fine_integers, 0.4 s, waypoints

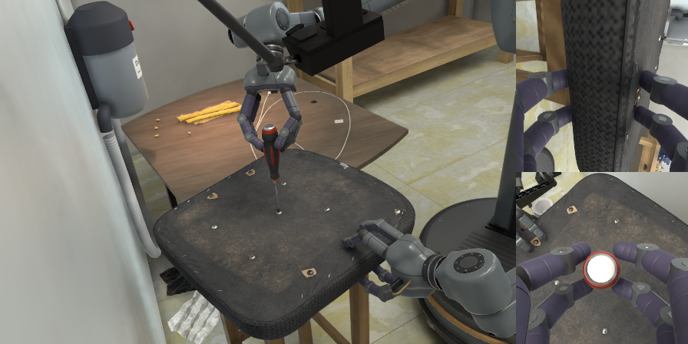R 660 -334 376, 51 38 -78, 60 -80 0, 22, tips 22 -20 174, 22 21 174, -22 20 174, -22 -20 174. L 647 -112 167, -11 -90 -43, -5 -42 90, 64, tips 22 46 175, 22 -37 175, -22 -37 175, -22 46 175. Camera 1243 318 873, -53 -65 -54, -71 69 -14
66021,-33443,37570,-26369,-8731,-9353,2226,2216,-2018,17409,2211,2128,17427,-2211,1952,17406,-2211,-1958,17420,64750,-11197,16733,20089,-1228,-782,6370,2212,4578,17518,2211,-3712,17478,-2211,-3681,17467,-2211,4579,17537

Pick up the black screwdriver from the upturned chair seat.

66356,-33175,37555,-28225,-9339,-5449,2404,2207,-2039,17437,2211,2188,17510,-2211,1672,17433,-2211,-1679,17441,64739,-11122,16559,20211,-1257,-778,4899,2211,1411,16734,2211,658,15778,-2211,577,15788,-2211,-412,15861
